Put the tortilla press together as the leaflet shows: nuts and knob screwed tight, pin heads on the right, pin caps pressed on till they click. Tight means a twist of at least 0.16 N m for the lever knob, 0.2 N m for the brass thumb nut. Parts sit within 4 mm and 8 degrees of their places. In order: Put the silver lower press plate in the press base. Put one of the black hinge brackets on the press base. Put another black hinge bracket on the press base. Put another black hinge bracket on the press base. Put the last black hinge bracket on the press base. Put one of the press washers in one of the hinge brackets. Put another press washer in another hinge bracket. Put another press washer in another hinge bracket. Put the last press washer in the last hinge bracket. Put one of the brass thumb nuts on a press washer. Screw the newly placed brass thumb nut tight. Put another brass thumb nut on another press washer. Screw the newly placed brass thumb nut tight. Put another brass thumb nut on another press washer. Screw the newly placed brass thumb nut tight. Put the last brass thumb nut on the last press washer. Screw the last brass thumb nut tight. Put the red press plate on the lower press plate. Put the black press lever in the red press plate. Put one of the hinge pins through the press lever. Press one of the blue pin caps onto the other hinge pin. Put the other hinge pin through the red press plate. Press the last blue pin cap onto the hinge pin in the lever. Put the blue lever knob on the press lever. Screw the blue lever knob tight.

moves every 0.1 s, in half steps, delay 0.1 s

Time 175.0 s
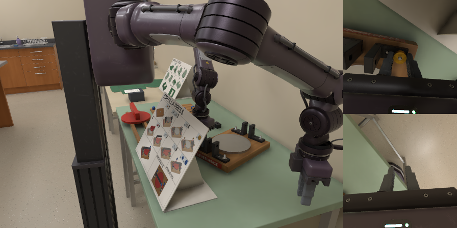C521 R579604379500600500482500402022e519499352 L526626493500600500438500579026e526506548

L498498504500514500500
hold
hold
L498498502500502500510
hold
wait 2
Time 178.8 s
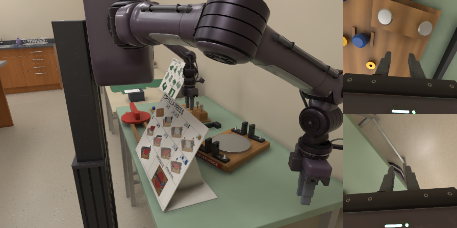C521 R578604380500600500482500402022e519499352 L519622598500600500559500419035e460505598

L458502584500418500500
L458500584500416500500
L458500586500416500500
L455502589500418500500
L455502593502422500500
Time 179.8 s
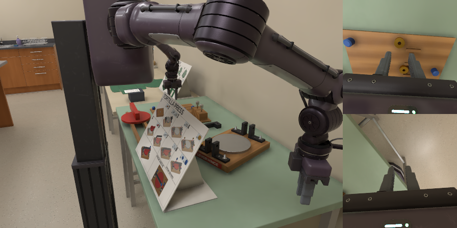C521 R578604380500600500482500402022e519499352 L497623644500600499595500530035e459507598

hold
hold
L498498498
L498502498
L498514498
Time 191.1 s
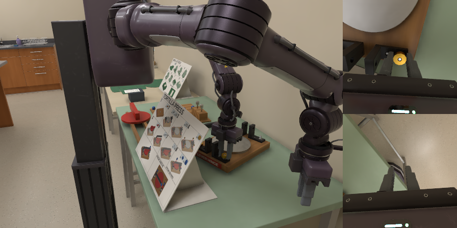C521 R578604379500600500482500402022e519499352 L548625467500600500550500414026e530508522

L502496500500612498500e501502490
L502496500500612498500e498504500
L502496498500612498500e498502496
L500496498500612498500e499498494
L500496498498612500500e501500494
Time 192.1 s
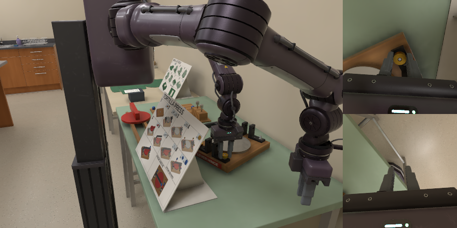C521 R579604379500600500482500402022e519499352 L548626466500600501400500504026e530509521

L496496500498604500500e500502498
L496496500498564500500
L496496498500522500500
hold
L496496498498500500500
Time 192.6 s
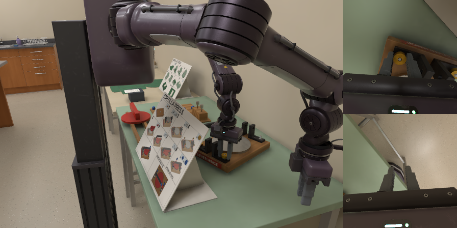C521 R579604379500600500482500402022e519499352 L548626466500600501421500561026e530508521

hold
hold
L498498502500500500500
hold
hold
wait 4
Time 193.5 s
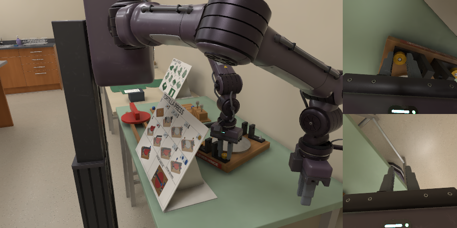C521 R579604379500600500482500402022e519499352 L548626466500600501421500561026e530508521

hold
L498498502500500500510
L498498502500500500509
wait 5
L498500502498470500500
L498498500498424500500
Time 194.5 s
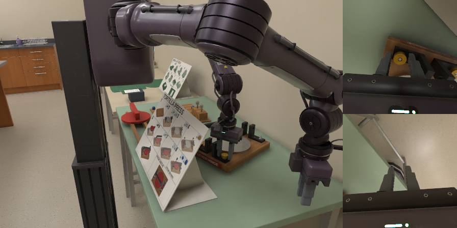C521 R579604379500600500482500402022e519499352 L548625466500600501419500559035e530509522

L498498502500398500500
L498500504500390500500
L498502502500390500500
L500502502500390500500
L498500502500390498500
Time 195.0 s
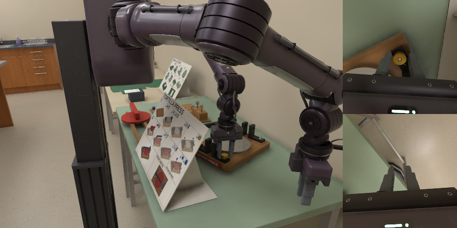C521 R579604379500600500482500402022e519499352 L548626466500600500403500476035e528517527

L498498504500390498500
L498498502500390500500
L498500502500390500500
L498500502500390500500
L498498502500390500500
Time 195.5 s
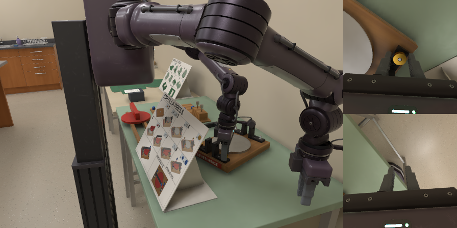C521 R579604379500600500482500402022e519499352 L548626467500600500473500404035e524527530

L498498502500388500500
L496498502500388500500
L496500502500390500500e493514495
L498500502500390500500e499502494
L498498500500388500500e503498494
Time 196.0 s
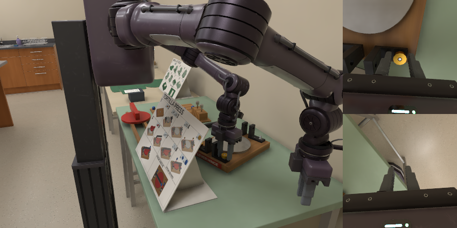C521 R579604379500600500482500402022e519499352 L548626467500600500578500437035e520535532

L498498502500388500500e503500494
L498498502500390500500e501500494
L498498502500390500500e501498494
L498498502500390500500e501500494
L498498502500388500500e501502494
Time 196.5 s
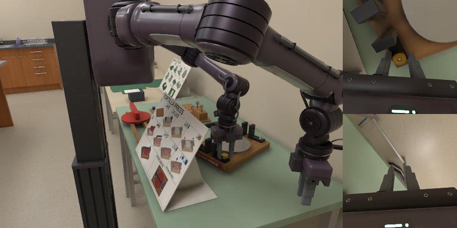C521 R579604379500600500482500402022e519499352 L548626467500600500593500537035e521535532

L496498502500388500500e503498494
L496498502500390500465e501500494
L498498502500418500500
L498500502500464500500e501500494
hold
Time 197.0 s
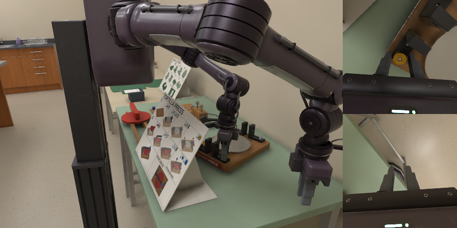C521 R579604379500600500482500402022e519499352 L548626467500600500530500596035e520535532

hold
hold
hold
L498498502500528500500
L498498502500572500500
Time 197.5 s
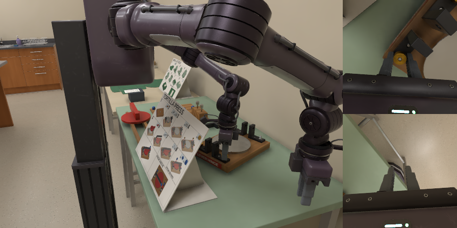C521 R579604379500600500482500402022e519499352 L548626467500600500529500596026e521535531

L498498502500600500500
L498498502500606500500
L498498502500606500500e515466492
L498498502500606500500
L498498502500606500500
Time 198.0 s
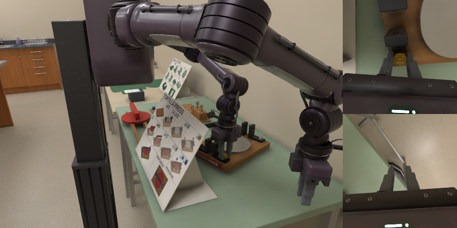C521 R579604379500600500482500402022e519499352 L548626467500600500595500530026e525527530

L498498502500606500500
L498498502500608500500e514462482
L498498502500608500500
L500498502500606500500
L500498502500606500500
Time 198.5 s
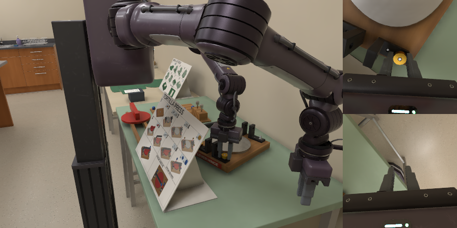C521 R579604379500600500482500402022e519499352 L548626467500600500582500443026e527519527

L500496502500608500500
L500496502500608500500e508460471
L500496502500606500500e505468474
L500496502500606498500e502484486
L500496502500606498500e501496492
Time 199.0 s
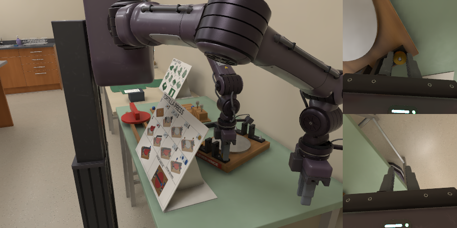C521 R579604379500600500482500402022e519499352 L548626467499600500484500401026e530509522

L500496500500606500500e498502498
L500496500500608500500e498504498
L500496500498608498500e500498496
L500496500498606500500e500500498
L498496500500606500500e501502494
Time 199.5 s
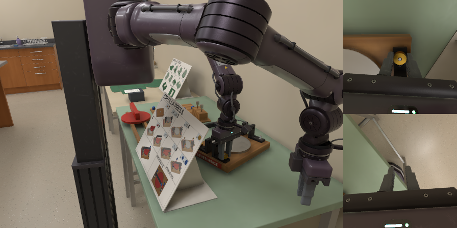C521 R579604379500600500482500402022e519499352 L548626467500600500407500462026e530509522

L498496500500606500500e498498498
L498496500500608500500e498500498
L498496500498608500500e500498496
L498496500498606500500e501490494
L498496500500578500500
